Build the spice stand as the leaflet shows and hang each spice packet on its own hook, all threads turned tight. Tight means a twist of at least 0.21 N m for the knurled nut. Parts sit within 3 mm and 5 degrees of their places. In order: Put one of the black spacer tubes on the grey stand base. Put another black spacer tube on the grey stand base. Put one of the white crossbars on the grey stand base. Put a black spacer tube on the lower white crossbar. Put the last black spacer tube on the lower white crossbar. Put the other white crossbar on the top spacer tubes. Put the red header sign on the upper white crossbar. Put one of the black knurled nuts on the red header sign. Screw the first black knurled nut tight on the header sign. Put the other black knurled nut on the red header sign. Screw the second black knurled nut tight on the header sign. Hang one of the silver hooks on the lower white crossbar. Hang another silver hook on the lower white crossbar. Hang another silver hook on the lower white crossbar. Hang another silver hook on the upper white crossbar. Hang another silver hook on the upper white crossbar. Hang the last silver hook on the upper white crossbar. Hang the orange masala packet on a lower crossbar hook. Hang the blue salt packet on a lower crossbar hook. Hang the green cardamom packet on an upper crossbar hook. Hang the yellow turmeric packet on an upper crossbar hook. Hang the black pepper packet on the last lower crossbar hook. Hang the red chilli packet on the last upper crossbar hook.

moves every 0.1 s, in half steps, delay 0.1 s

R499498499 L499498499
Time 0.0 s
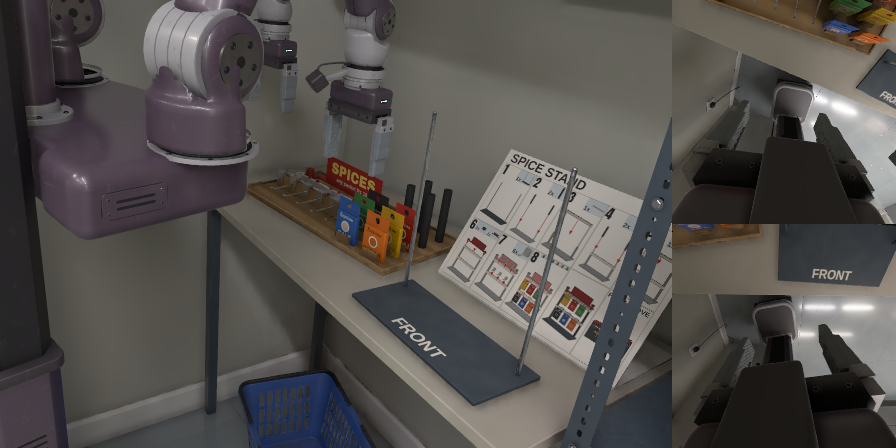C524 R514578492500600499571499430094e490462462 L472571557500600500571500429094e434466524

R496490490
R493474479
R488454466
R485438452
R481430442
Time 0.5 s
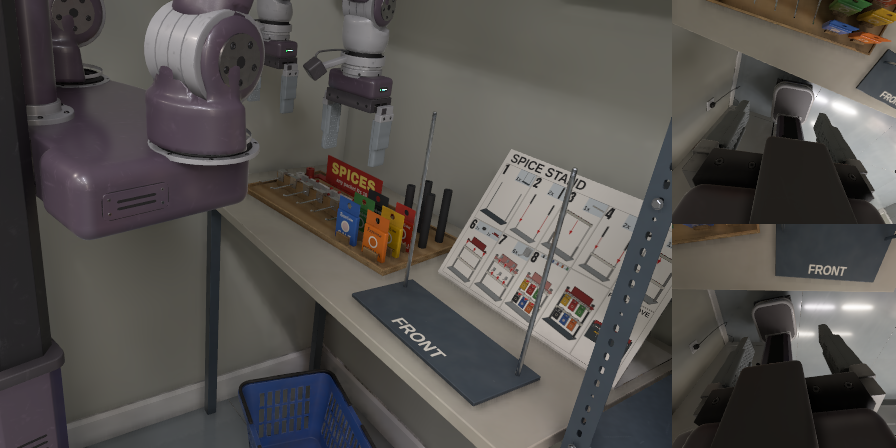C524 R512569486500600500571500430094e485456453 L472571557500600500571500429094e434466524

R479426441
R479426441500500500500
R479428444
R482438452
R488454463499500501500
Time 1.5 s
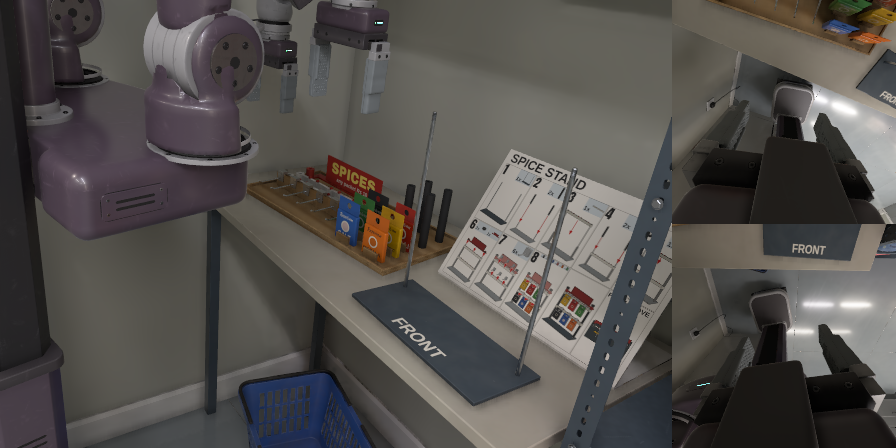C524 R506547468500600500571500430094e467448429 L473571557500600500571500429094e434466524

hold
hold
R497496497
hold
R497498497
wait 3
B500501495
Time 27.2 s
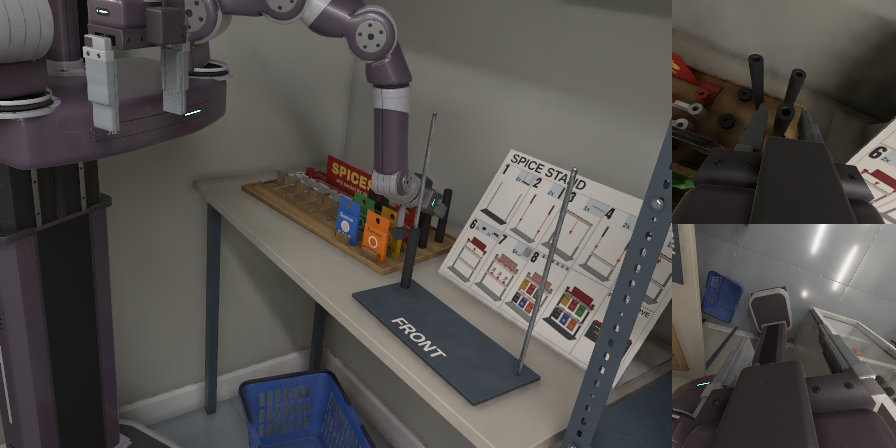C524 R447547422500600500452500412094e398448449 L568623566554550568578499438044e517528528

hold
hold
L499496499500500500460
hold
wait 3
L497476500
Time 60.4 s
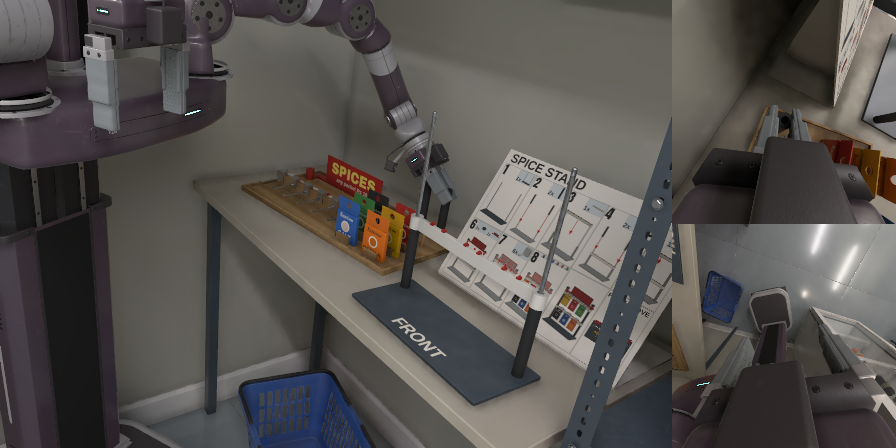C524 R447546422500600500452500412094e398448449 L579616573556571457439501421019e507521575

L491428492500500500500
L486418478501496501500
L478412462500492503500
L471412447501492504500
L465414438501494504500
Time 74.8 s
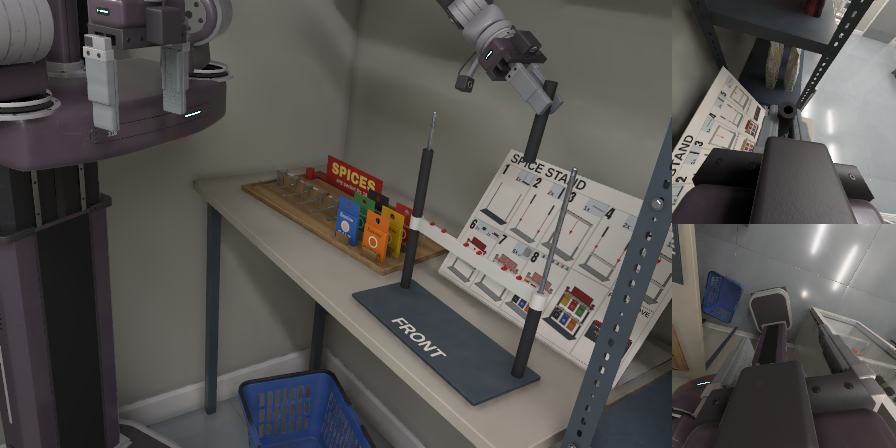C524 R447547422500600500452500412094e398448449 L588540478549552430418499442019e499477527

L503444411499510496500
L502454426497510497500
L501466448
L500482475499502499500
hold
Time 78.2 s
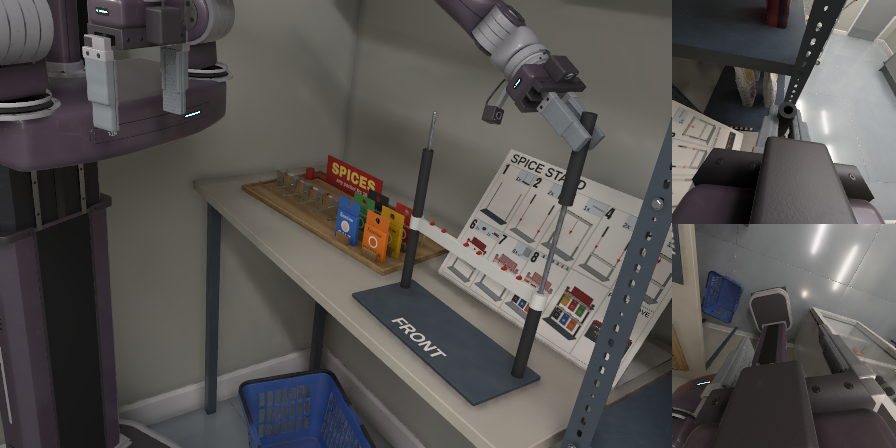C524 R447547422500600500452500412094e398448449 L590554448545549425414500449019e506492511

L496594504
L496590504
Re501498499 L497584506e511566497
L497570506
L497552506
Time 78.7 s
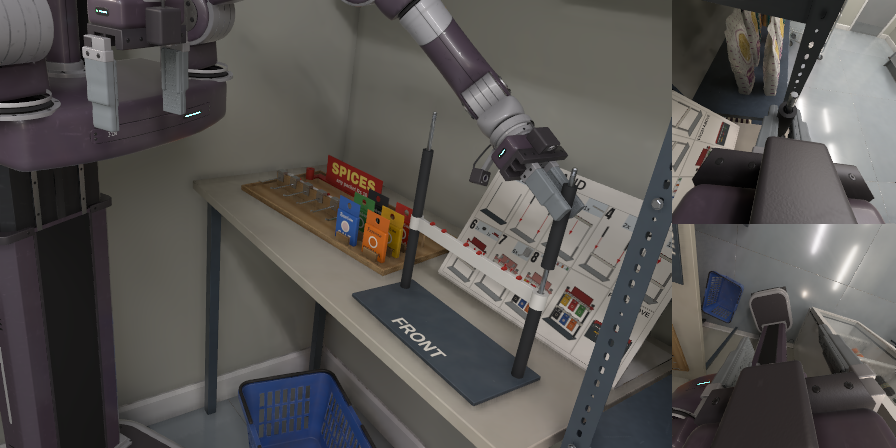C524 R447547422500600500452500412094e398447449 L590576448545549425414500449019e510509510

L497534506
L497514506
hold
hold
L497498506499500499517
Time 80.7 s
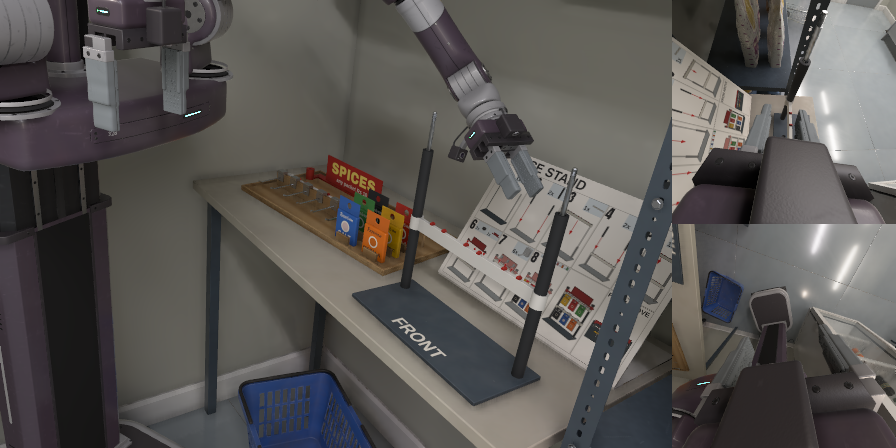C524 R447547422500600500452500412094e398447449 L583576482533559427409501459036e510498529

L482506611509504506485
L475512609507500507500
L469518607507498507500
L460524604507498507500
L453528600507498507500
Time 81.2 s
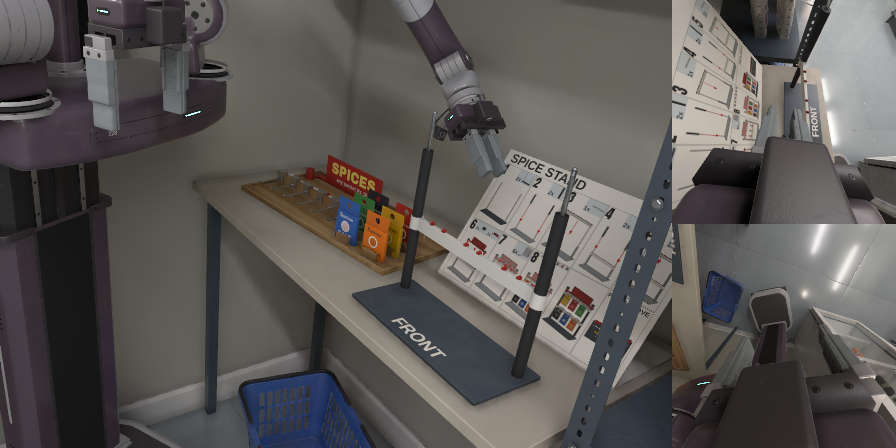C524 R447547422500600500452500412094e398447449 L576580511530566431409498459021e508496544

L448530597509496506500
L445532594510494507500
L442534591510494507500
L440536590509494506500
L440536590509494506500
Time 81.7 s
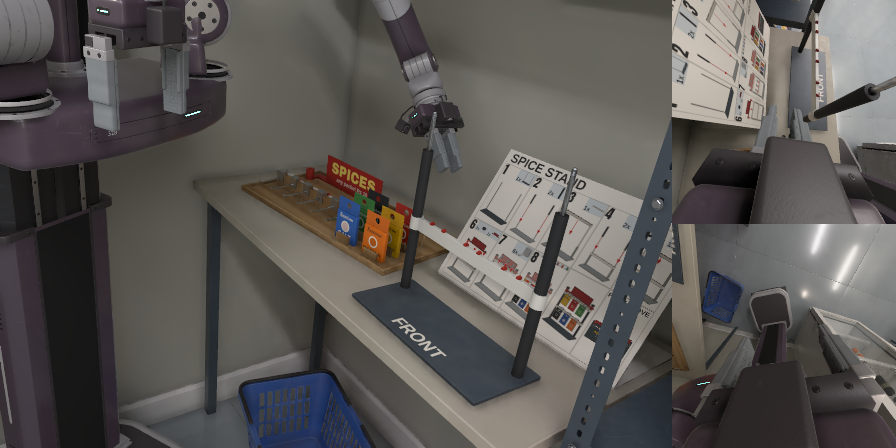C524 R447547422500600500452500412094e398448449 L562589536530572437411497454021e503495558

L440534590509494506500
L442536591509494506500
L442536591509492506500
L440536590509492506500
L440534590509492506500
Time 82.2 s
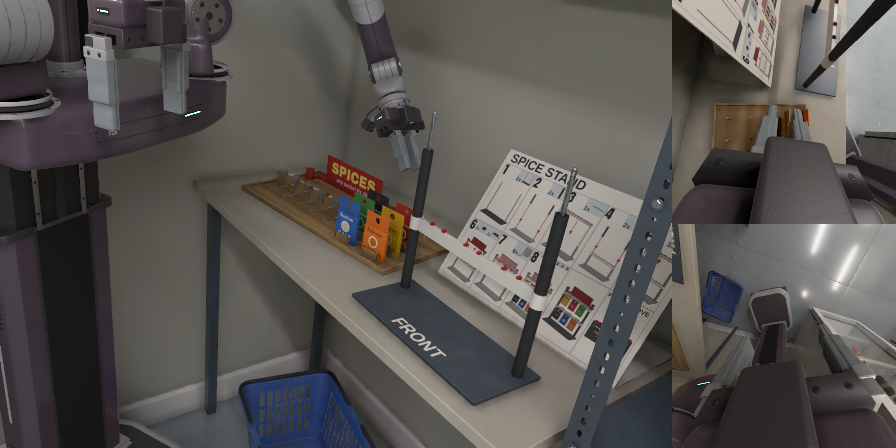C524 R447546422500600500452500412094e398447449 L547599561530577444415496448021e497498572

L440534590507492504500
L440536590509492503500
L440536590509492503500
L440536590510494504500
L439536589510492504500
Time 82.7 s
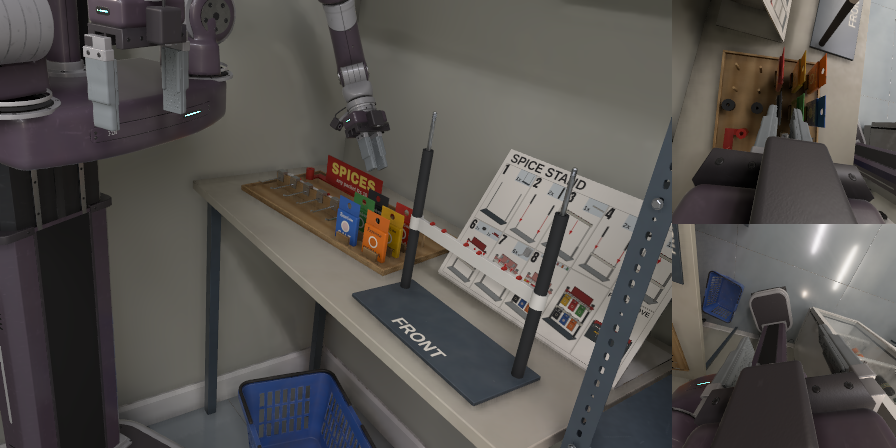C524 R447546422500600500452500412094e398448449 L532609586532582452418498442021e488504586

L439536589510492504500
L439536586509492503500
L440534581509492503500
L450528569507494504500
L464520549507496504500
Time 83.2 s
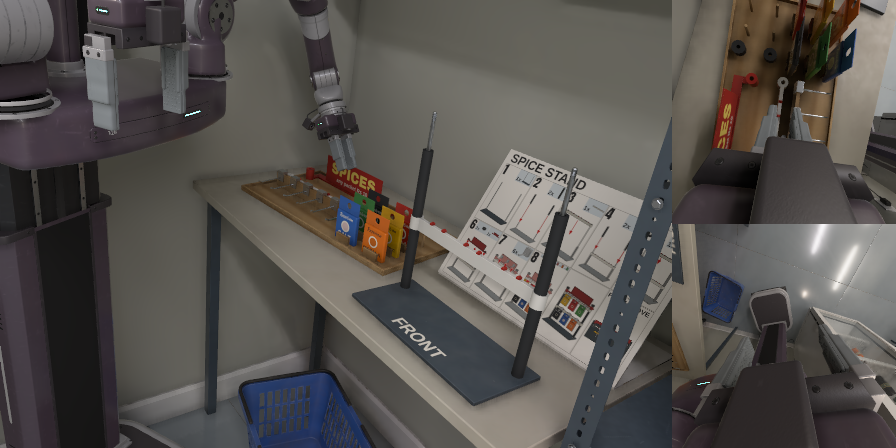C524 R447546422500600500452500412094e398447449 L516618608533585459423499437021e477512597

L481510526
L493504507
hold
hold
hold
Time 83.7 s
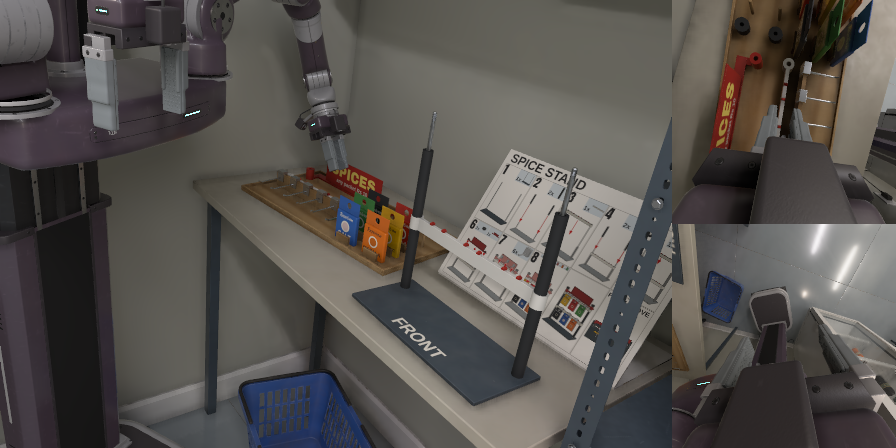C524 R447546422500600500452500412094e398447449 L514620611532587462423500436021e476514599

hold
hold
L501496499
hold
L500498497
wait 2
L494520500501498499495
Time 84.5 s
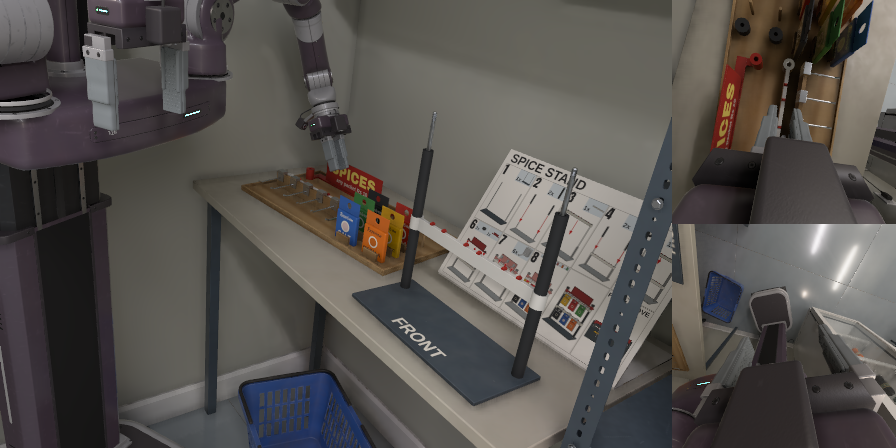C524 R447546422500600500452500412094e398447449 L514620611532587462423500436021e476514598

L490542504
L490554504501498499500
L494554503503498500500
L494546500
L499536499
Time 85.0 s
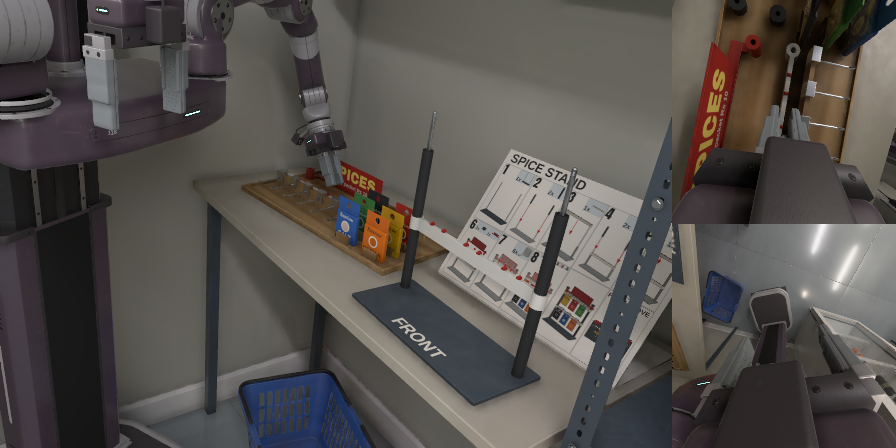C524 R447546423500600500452500412094e398447449 L513633612533587463424501435016e475525600

L499530499
L499530499
L499530499
L499526499
L499514499
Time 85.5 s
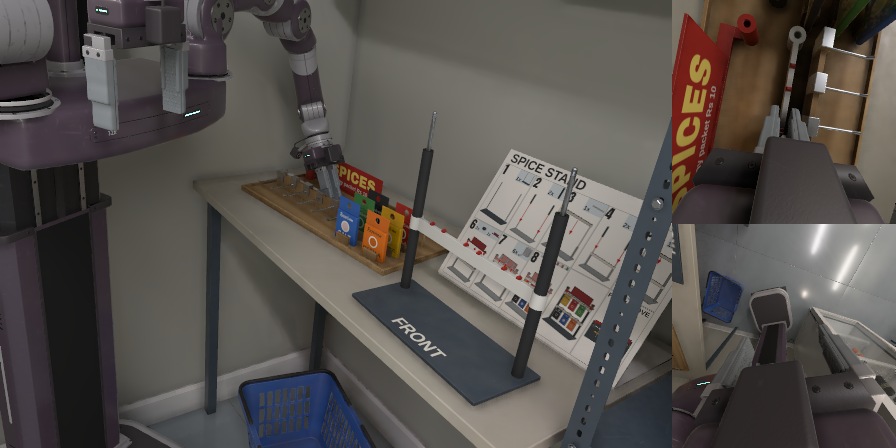C524 R447546422500600500452500412094e398447449 L513641612533587463424501435016e475534600

hold
hold
L500498497500500500484
hold
hold
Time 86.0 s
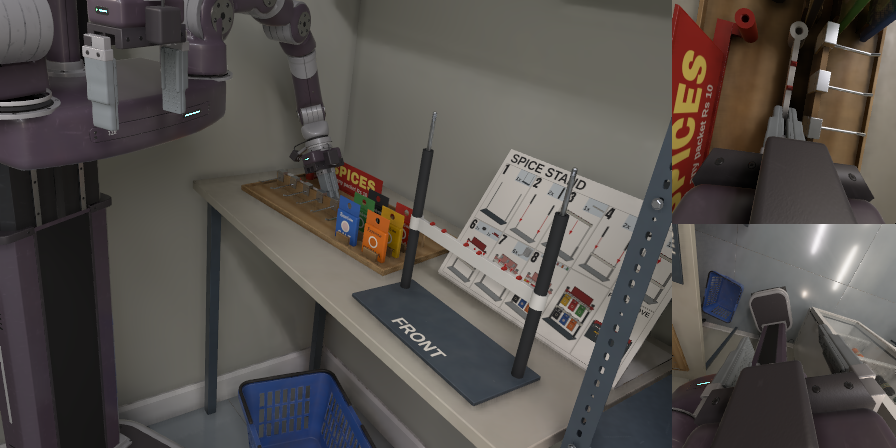C524 R447546422500600500452500412094e398447449 L513642612533587463424501435008e476534600

hold
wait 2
L499476499
L499454499
L496434499500502500500
L489424495500504500500
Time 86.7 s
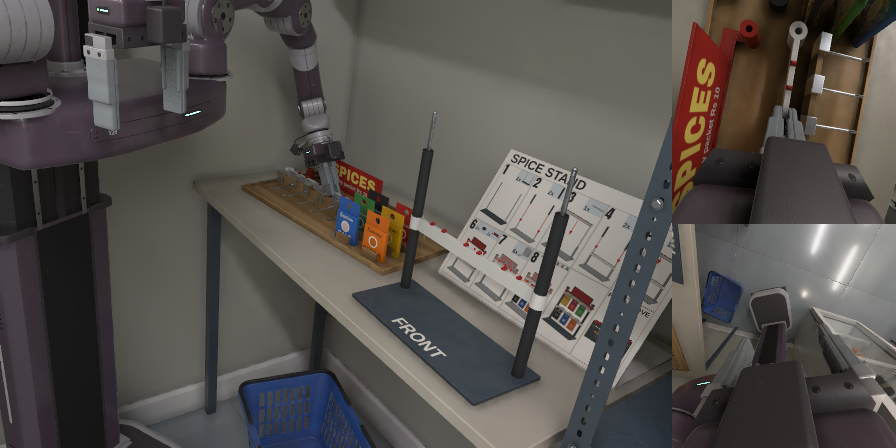C524 R447546422500600500452500412094e398448449 L512634612533587463424501435008e475526600

L480412486497508500500
L476410473494514500500
L487416456494516503500e498428476
L502424441496514504500e509434462
Re500500500 L517434425496512504500e521438456
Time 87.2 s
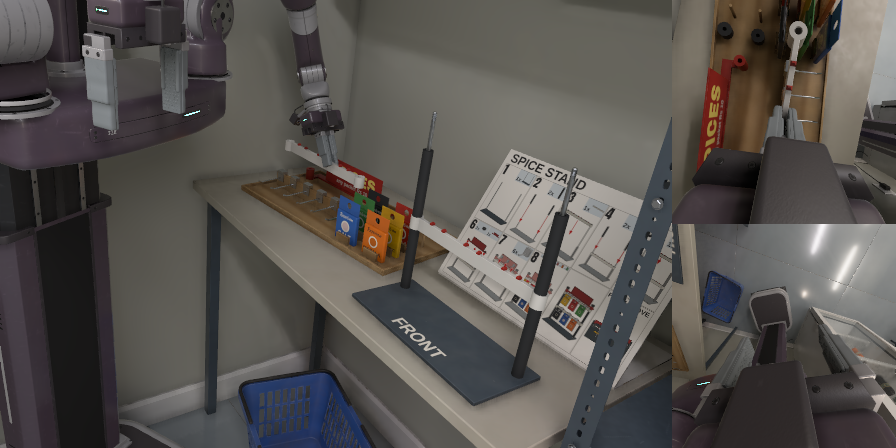C524 R447546423500600500452500412094e398447449 L509613604528587458418499443008e474505595

L527442415496510504500
L528446408
L526450408499502504500
L518450406
L516450406500500503500
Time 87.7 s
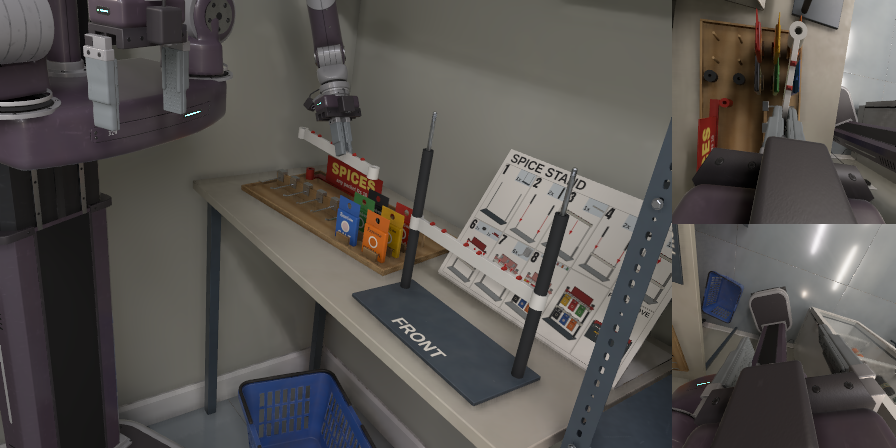C524 R447546422500600500452500412094e398448449 L516599580523587456416495446008e480489580

L513450406
L511450405499500501500
L513448406
L514446408499502501500
L514446408
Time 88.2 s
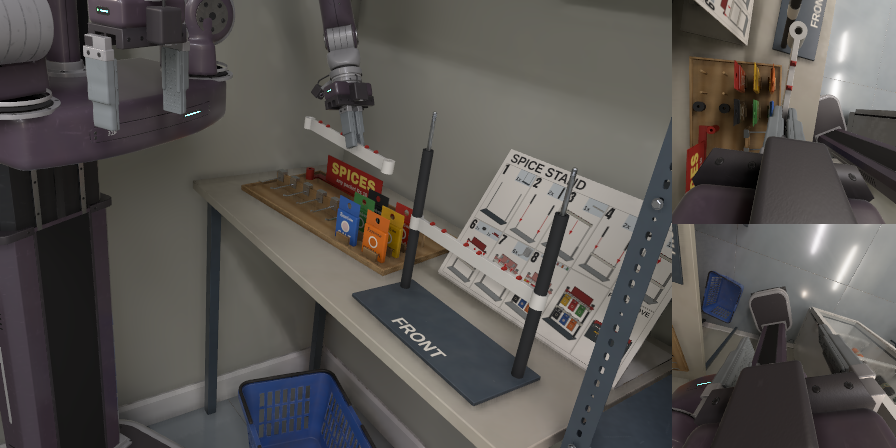C524 R447546422500600500452500412094e398448449 L520586555522588457416494446008e481475562

L517444408499502501500
L520442411500504500500
L521442412
L521442412499504499500
L524442412501504499500
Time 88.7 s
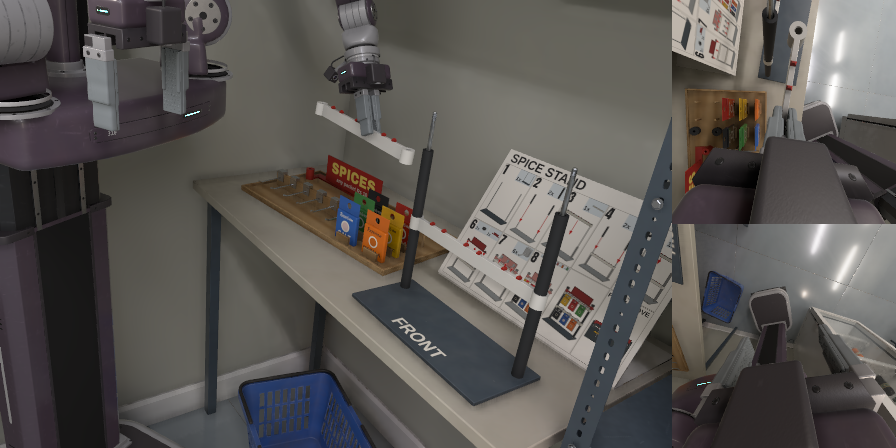C524 R447546422500600500452500412094e398448449 L527570529521588457415495448008e477464545

L524442415
L523442413500502497500
L524440412499502496500
L523442413500502494500
L523442413500500494500
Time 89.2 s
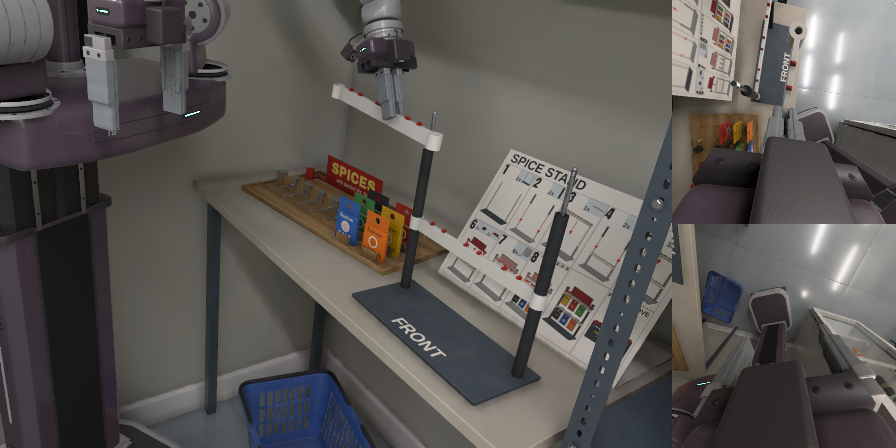C524 R447547422500600500452500412094e398448449 L533557508523588458414498449008e471458533

L521444418497498494500
L517454430
L512466450499500496500
L505480474
hold
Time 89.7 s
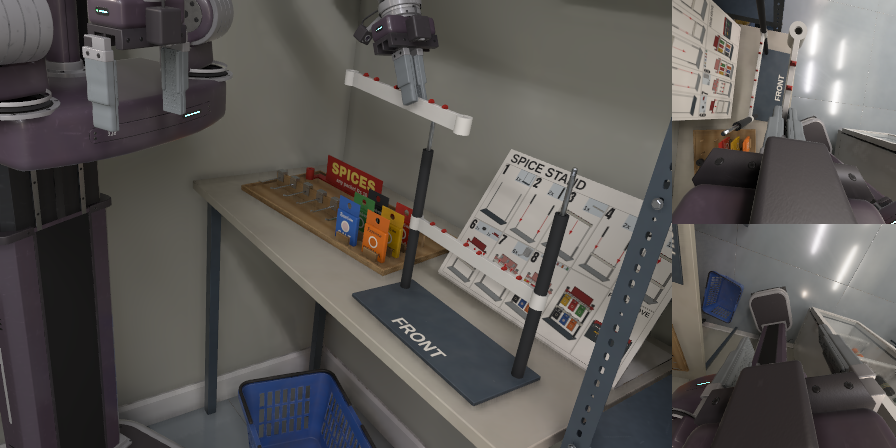C524 R447547422500600500452500412094e398448449 L537547492526587458415500448008e468455528

hold
hold
hold
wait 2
L497498503
hold
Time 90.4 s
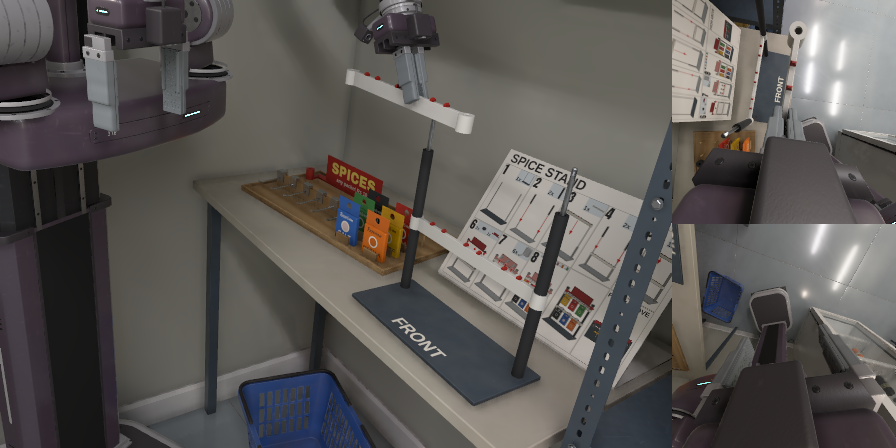C524 R447547422500600500452500412094e398448449 L537547492526586457415500448008e468455528

hold
hold
L514498491
L537500483
L562502471
L579502462
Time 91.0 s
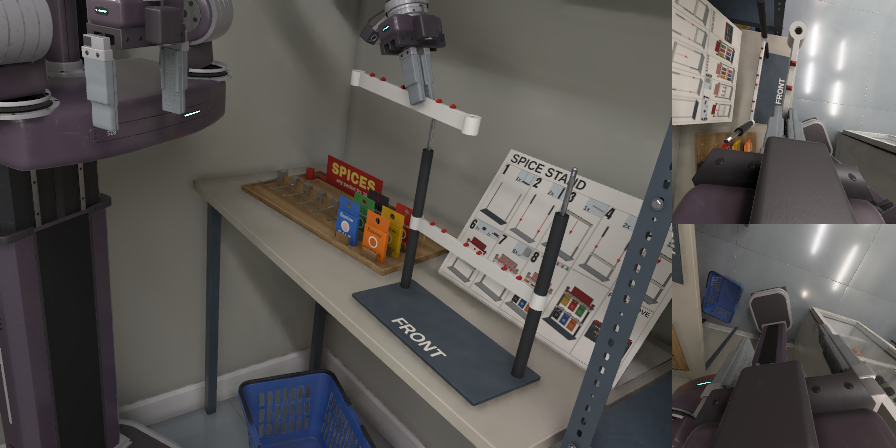C524 R447546422500600500452500412094e398448449 L542547490526587457415500448008e475458526

L584502459
L587502459
L584500459
L580500461
L563498469
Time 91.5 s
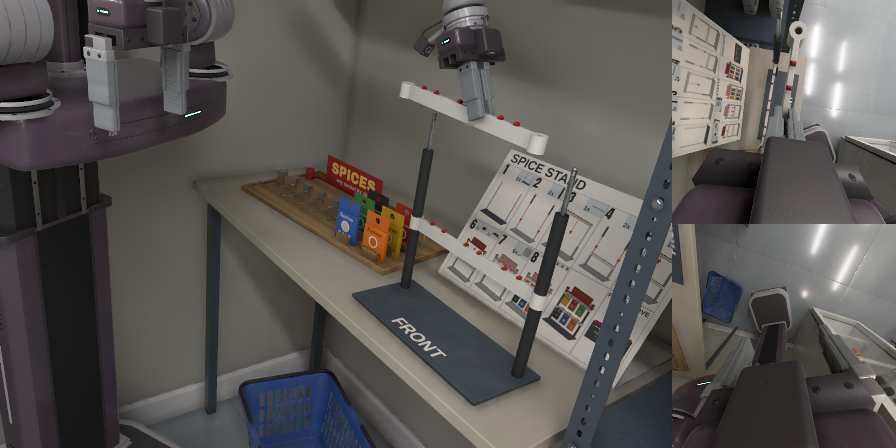C524 R447547422500600500452500412094e398448449 L565549478526587457414500448008e492470519

L545498480
L522498488
hold
L497494500500500500500
hold
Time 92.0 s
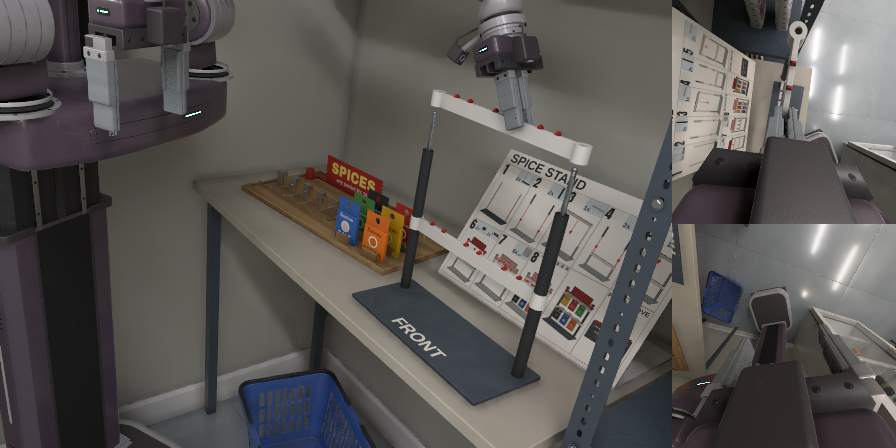C524 R447547422500600500452500412094e398448449 L574549474526586457415500448008e497474517

hold
L499510501
L497522503
L496526501
L496522501
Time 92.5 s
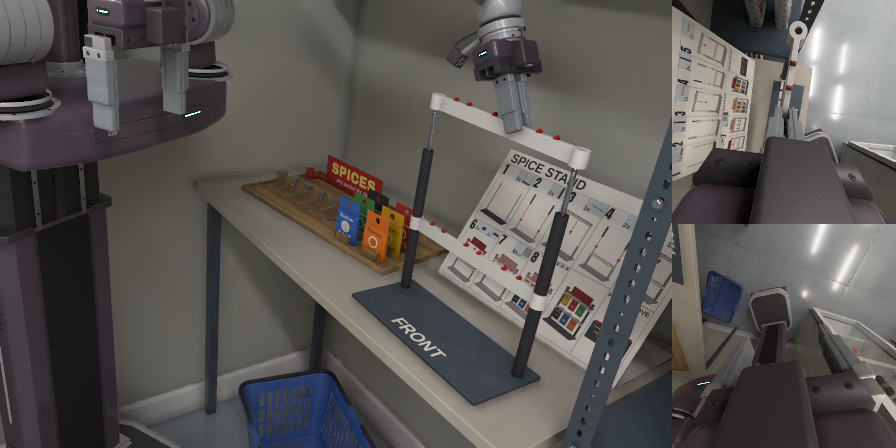C524 R447547422500600500452500412094e398447449 L574552474526586457414500448008e498475517

L499520501
hold
hold
hold
L500508503
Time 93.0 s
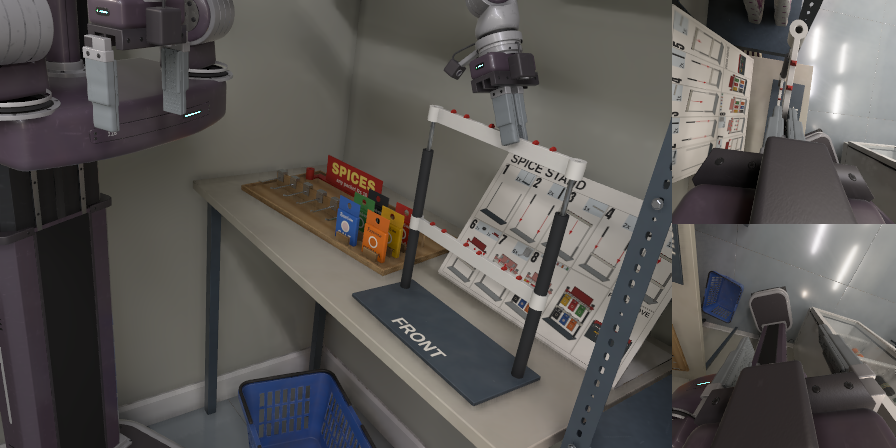C524 R447547422500600500452500412094e398448449 L574555474526587457414500448008e499477517

L500522503
L499532501
L500536503
L500536503
L500534503
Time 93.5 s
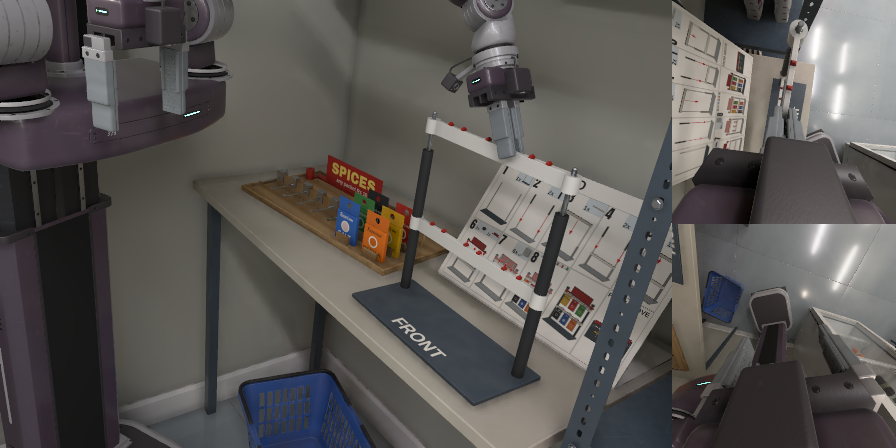C524 R447547422500600500452500412094e398448449 L574564474526587457414500448008e501480516

L500532503
L499524504
L499510504
hold
hold
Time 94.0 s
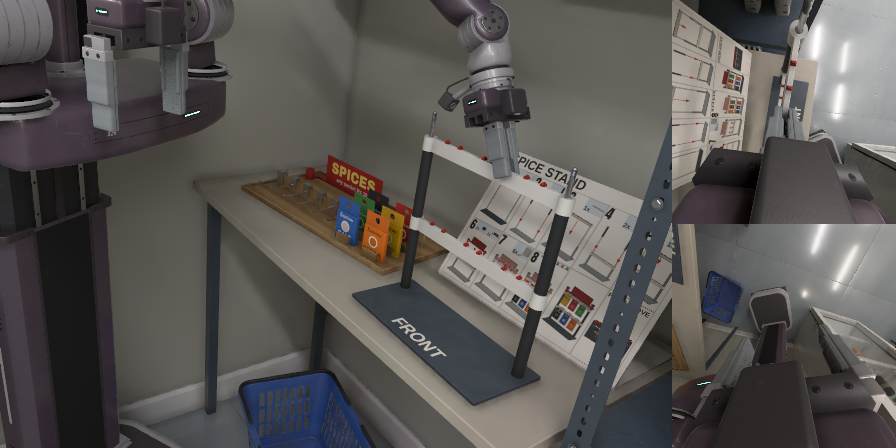C524 R447547422500600500452500412094e398448449 L574569474526587458414500448008e503483516

L500500503499500499514
hold
hold
L497498500
hold
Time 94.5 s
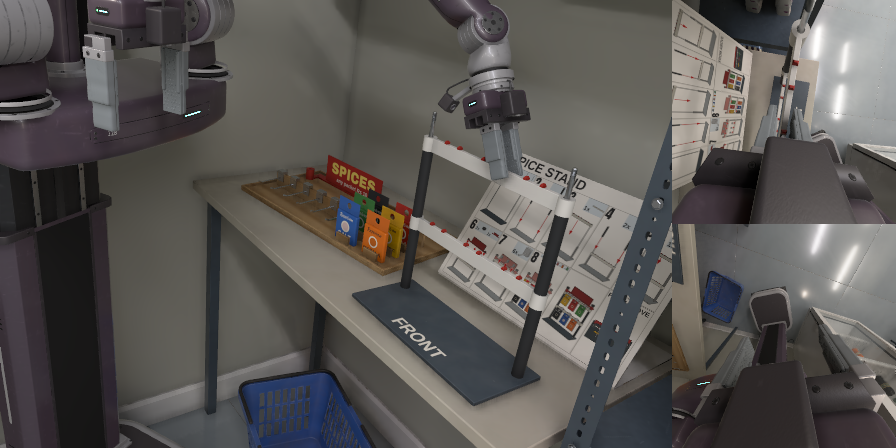C524 R447547422500600500452500412094e398448449 L574569475526587457414500448022e503483516

hold
hold
hold
hold
L499474501
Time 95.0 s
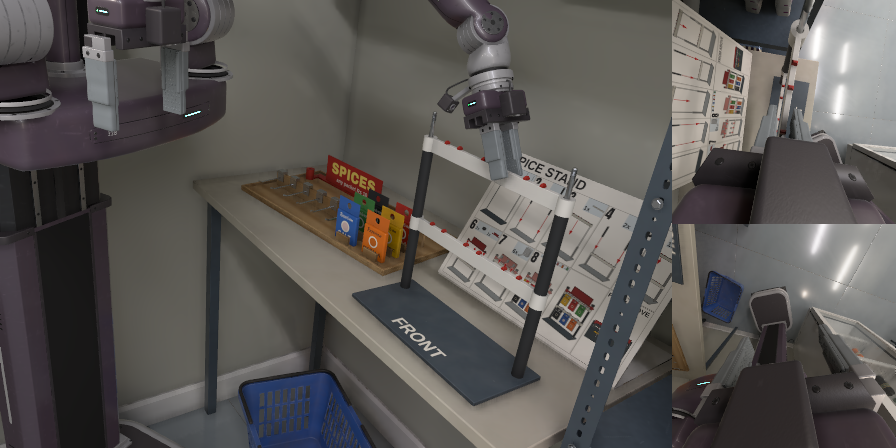C524 R447547422500600500452500412094e398448449 L574569475526587457414500448022e503483516

L499452501
L497446503
L497454509
L498466525499498499500
L499480547497496497500
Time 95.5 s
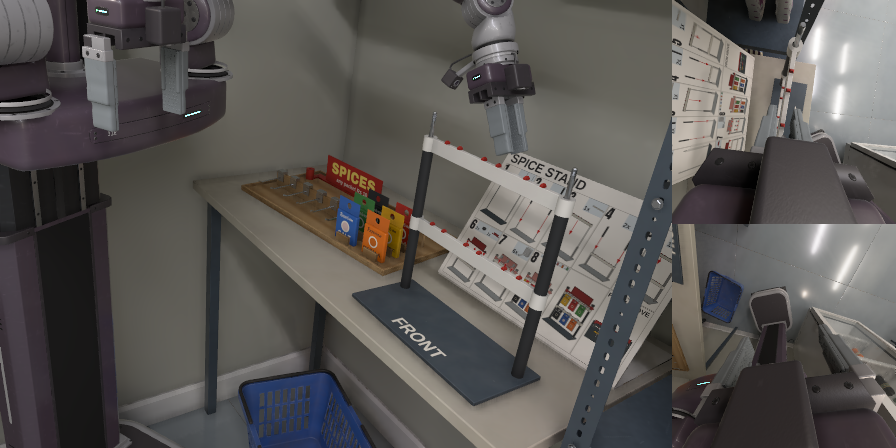C524 R447547422500600500452500412094e398448449 L574558477527586457415500448022e499477518

L500492575499494499500
L496502596499494499500
L490514602499494499500
L484524602500494500500
L479530602
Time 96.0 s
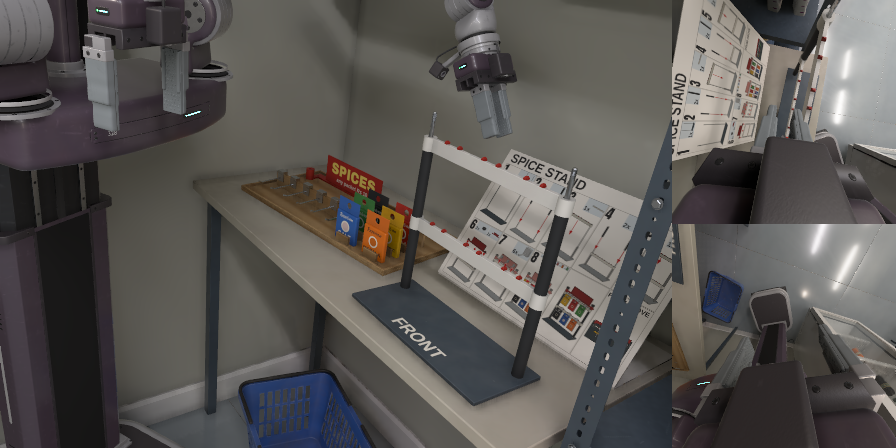C524 R447546422500600500452500412094e398448449 L573560501530585457418501443022e497474530

L473534599501498501500
L466536595501496501500
L463534595
L458530595501496501500
L455528595501494501500
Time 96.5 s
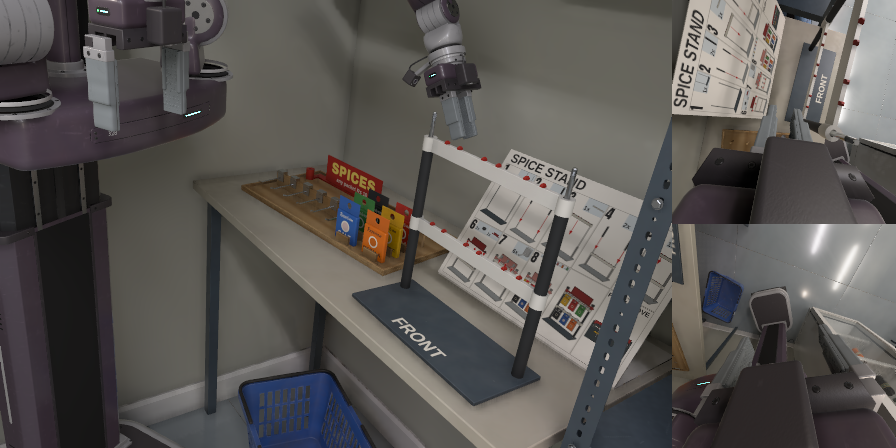C524 R447547422500600500452500412094e398448449 L564570528531586458419500441022e496475543

L456522594501494501500
L456518591501496501500
L461512574503498503500
L472506551503498503500
L486502526
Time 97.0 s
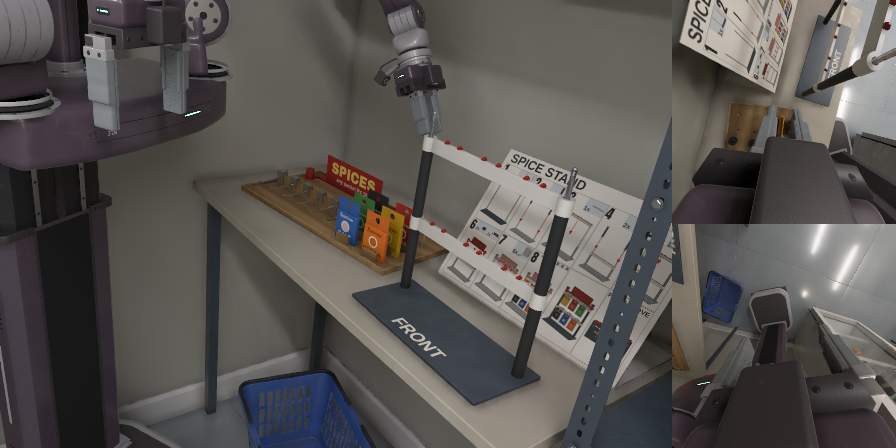C524 R447546422500600500452500412094e398448449 L554574550531586460422500438022e492475555

L493500507
hold
hold
hold
hold
L499496499
